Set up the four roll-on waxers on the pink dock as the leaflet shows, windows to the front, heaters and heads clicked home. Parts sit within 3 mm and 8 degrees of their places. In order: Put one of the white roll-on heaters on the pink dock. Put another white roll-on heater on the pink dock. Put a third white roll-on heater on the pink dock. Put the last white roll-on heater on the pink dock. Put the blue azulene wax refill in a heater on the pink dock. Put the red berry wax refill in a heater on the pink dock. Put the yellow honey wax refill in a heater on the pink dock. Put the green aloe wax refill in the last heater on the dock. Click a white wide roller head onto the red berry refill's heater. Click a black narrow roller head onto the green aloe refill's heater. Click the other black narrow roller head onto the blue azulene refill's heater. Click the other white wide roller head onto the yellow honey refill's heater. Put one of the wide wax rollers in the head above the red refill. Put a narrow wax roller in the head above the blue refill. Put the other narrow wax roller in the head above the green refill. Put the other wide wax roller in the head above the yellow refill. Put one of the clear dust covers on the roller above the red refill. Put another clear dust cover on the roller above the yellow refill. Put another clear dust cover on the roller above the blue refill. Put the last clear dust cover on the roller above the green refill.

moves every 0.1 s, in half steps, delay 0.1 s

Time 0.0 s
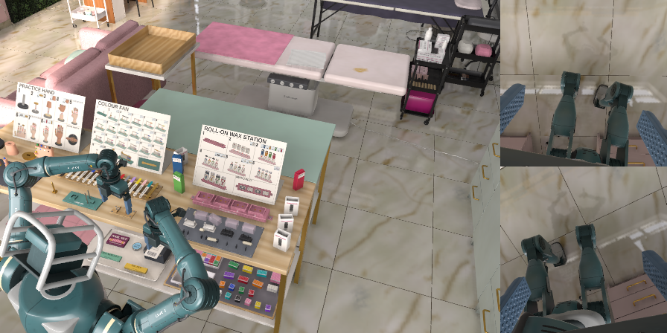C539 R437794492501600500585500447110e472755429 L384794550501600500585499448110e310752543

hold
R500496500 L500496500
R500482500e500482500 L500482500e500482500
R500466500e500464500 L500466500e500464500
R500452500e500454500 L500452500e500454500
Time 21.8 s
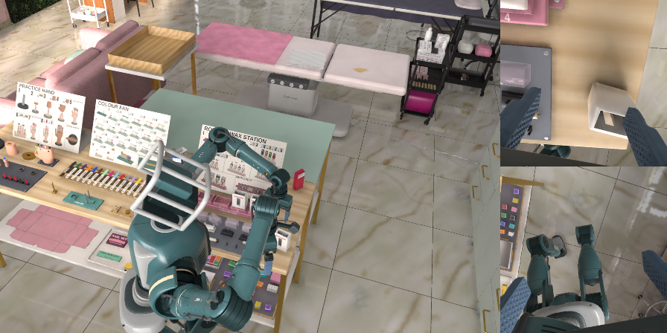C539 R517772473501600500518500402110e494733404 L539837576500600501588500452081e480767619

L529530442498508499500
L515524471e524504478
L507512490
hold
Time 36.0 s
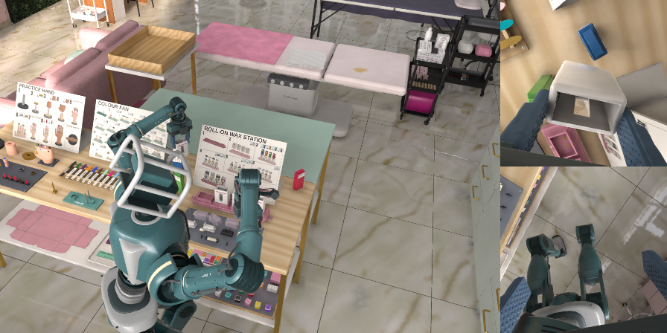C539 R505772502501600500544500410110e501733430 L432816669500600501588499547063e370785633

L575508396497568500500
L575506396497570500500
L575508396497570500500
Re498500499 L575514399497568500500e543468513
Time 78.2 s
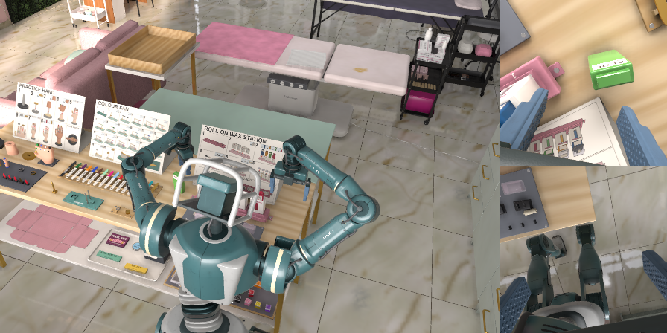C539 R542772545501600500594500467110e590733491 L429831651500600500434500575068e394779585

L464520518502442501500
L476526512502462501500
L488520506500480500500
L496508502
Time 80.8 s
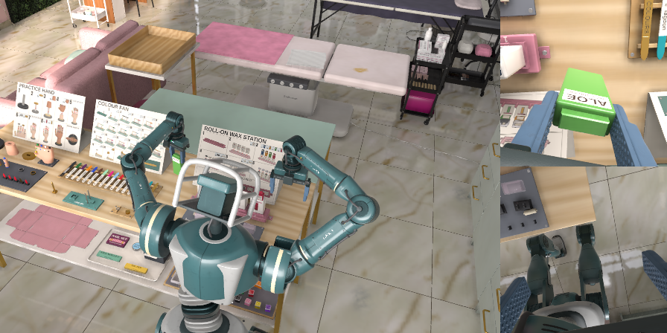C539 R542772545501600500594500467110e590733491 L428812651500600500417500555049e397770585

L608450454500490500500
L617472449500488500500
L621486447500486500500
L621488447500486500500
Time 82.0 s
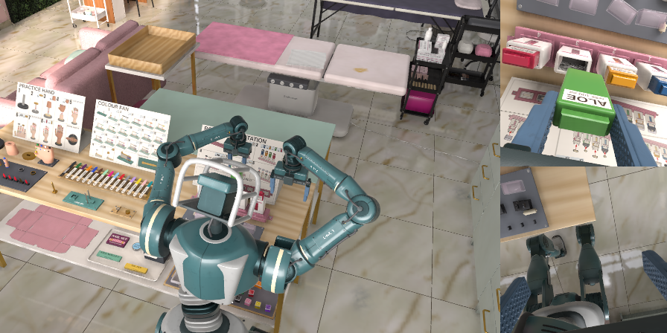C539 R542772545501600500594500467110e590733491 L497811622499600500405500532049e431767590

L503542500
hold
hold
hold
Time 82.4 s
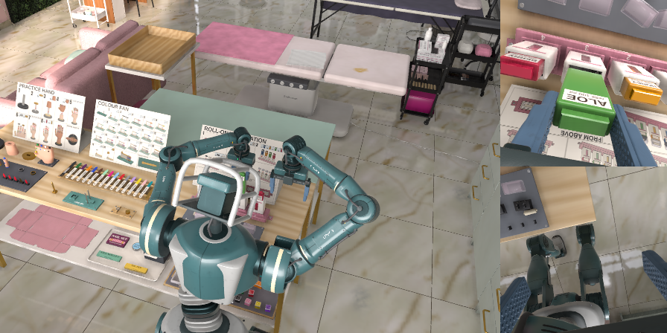C539 R542772545501600500594500467110e590733491 L498816622500600500405500532049e430770591

hold
L500506500499500502500
L500512500497500500500
L500516500
L500518500
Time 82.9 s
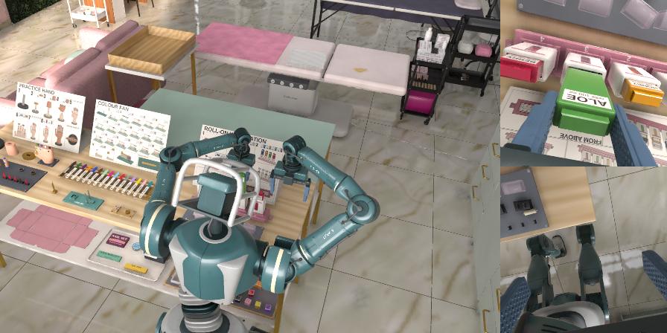C539 R542772545500600500594500467110e590733491 L498818622500600499405500532049e431771591

L500532500
L500546500
L499556502
L498556499
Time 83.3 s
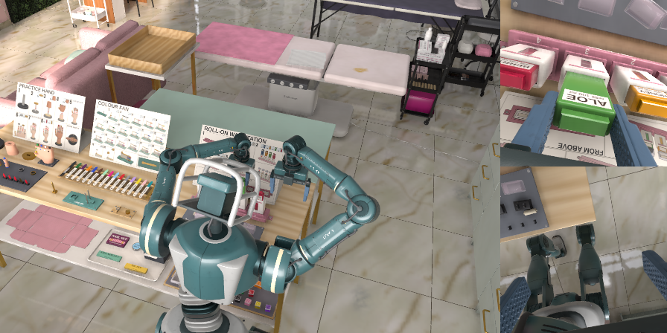C539 R542772545501600500594500467110e590733491 L498829622500600498405500532049e430775592

L500554497
L500548500
L500534500
L500520500
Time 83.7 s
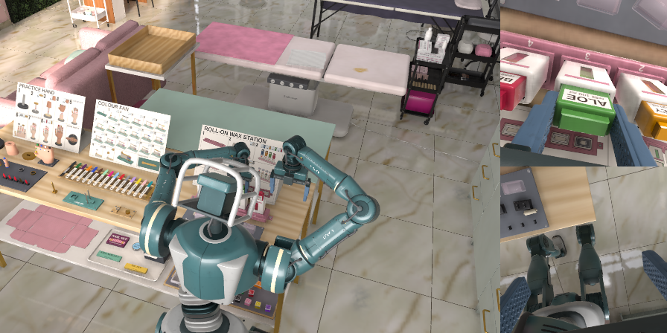C539 R542772545501600500594500467110e590733491 L498837622500600499405500532049e430780593

hold
L500502500
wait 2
L500504500500500500510
hold
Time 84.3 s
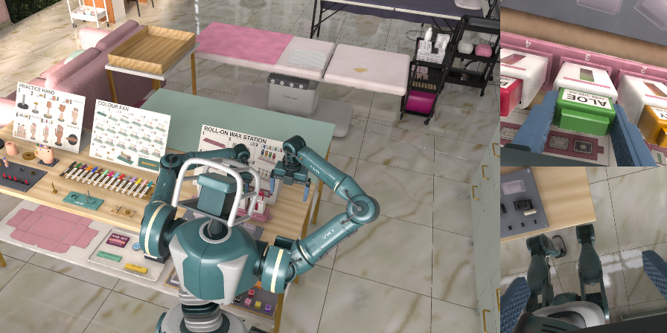C539 R542772545501600500594500467110e590733491 L498838622500600499405500532051e430780593

hold
hold
L500486500
L500462500
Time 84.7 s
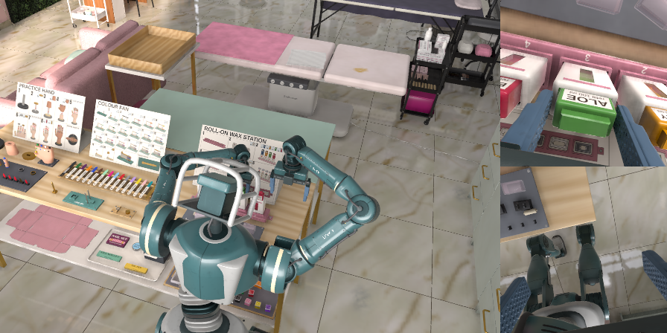C539 R542772545501600500594500467110e590733491 L498837622500600499405500532059e430780593

L497438498
L489422489
L471448473
L448506453e434490497
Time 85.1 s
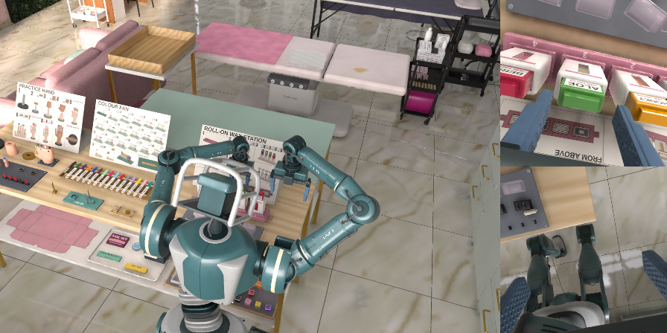C539 R542772545500600500594500467110e590733491 L494825618500600499405500532059e426774592

L432554438499498502503e415512496
L427566431
L427568431
L428566432
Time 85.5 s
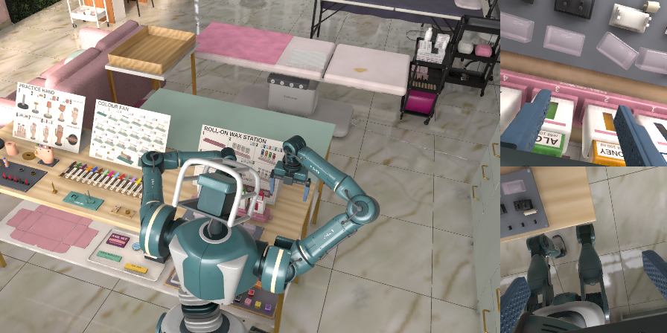C539 R542772545500600500594500467110e590733491 L480837606500600499405500532062e408778590

L430566434500498500503
L433562436
L445556447
L463550466
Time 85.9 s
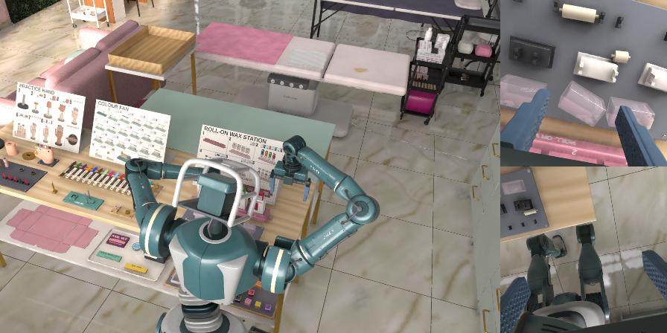C539 R542772545500600500594500467110e590733491 L467850593500600500405500531065e394783586

L482536484
hold
hold
hold
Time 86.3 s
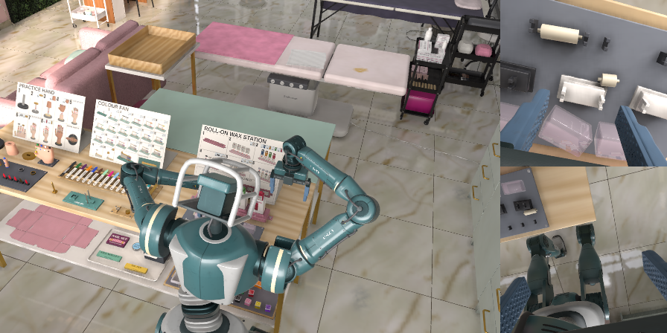C539 R542772545500600500594500467110e590733491 L465855590500600499405500531065e392786585

L502514501
L502528501500502500500
L502534501
L502530501
L500526500
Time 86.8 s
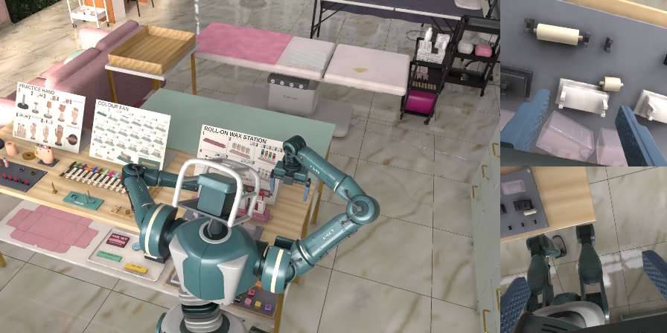C539 R542772545501600500594500467110e590733491 L465861591499600499405500531065e393788585

L498524499500500500473
hold
L500504500
hold
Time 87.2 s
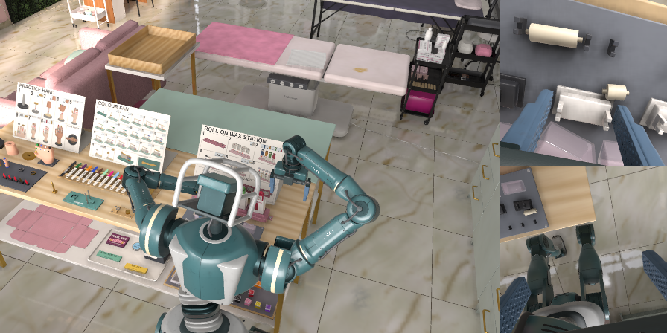C539 R542772545501600500594500467110e590733491 L465864591499600499405500531050e393790585

hold
hold
L500496500
L502470501e497478500
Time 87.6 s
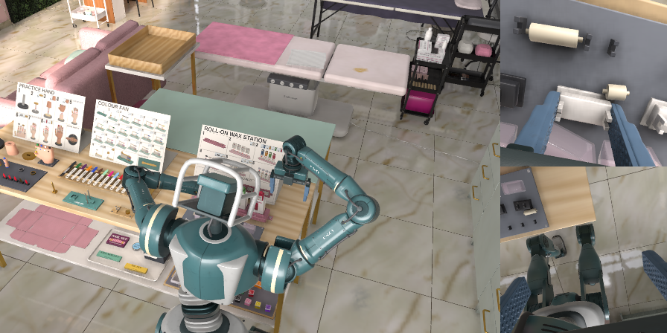C539 R542772545501600500594500467110e590733491 L465864591499600499405500531047e393790585

L505438504
L521408511
L543394520
L571402532
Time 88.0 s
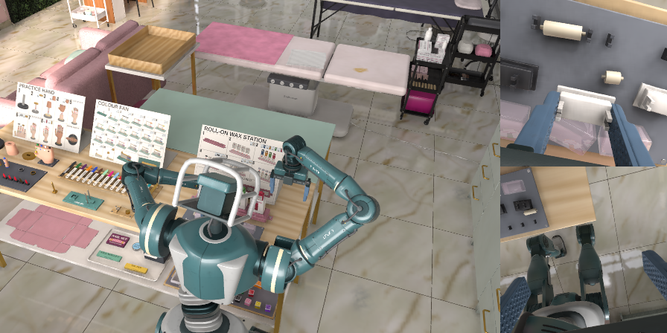C539 R542772545501600500594500467110e590733491 L468849592500600500405500531047e396782586

L594420542
L606436549
L612442551
L614446552e618470507
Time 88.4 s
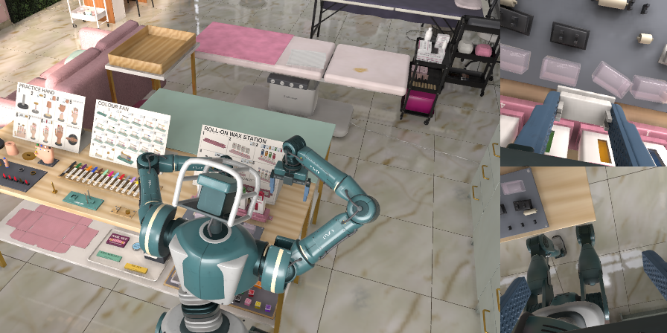C539 R542772545501600500594500467110e590732491 L487833602499600499405500532047e417776592

L615448553
L613452554
L606466549
L573504533504500498500
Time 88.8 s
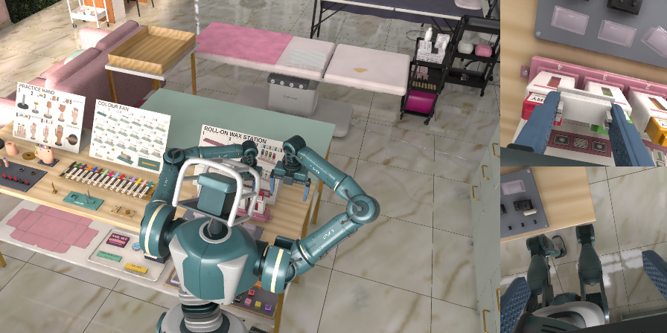C539 R542772545501600500594500467110e590732491 L514821614499600498405500532047e444771590

L535538517
L507536508
L499516504
hold
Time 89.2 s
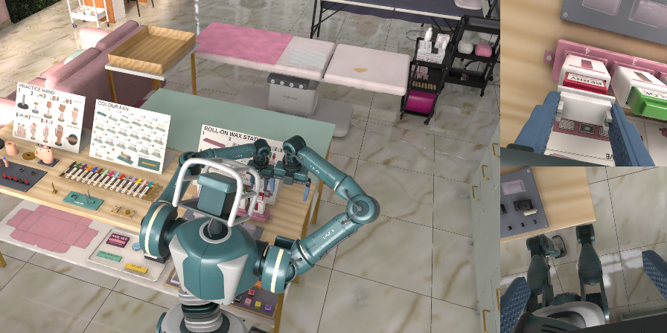C539 R542772545501600500594500467110e590732491 L518827616500600500405500532047e449774589

hold
L500500500
hold
L501502498
L500508497
L500512497
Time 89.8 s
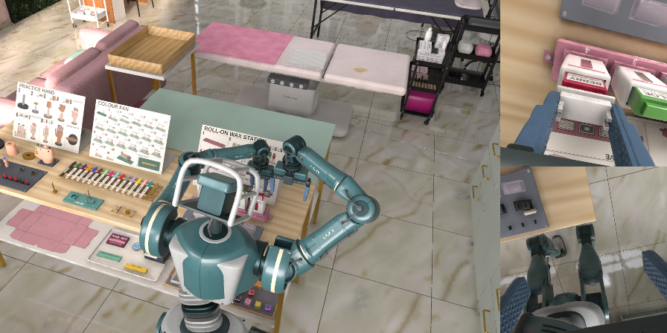C539 R542772545501600500594500467110e590733491 L518827616500600500405500532047e448775589

L500514497
L500516500
L500518500
L500524500
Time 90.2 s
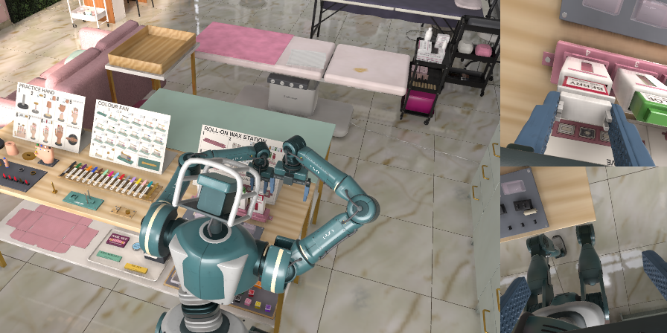C539 R542772545501600500594500467110e590732491 L518830615500600500405500532047e448776589

L500530500
L500532500
L500524500
L500518500
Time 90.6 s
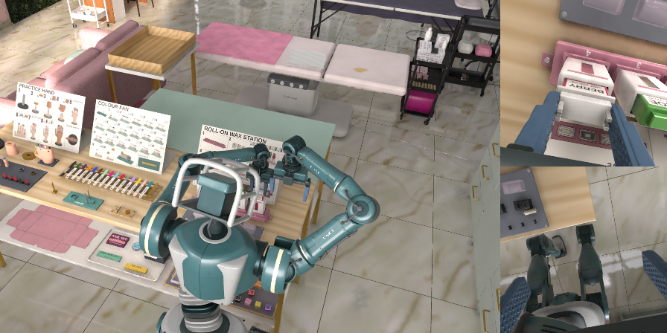C539 R542772544501600501594500467110e590732491 L518831615500600500405500531047e448776589

L500506500
L500500500
hold
hold
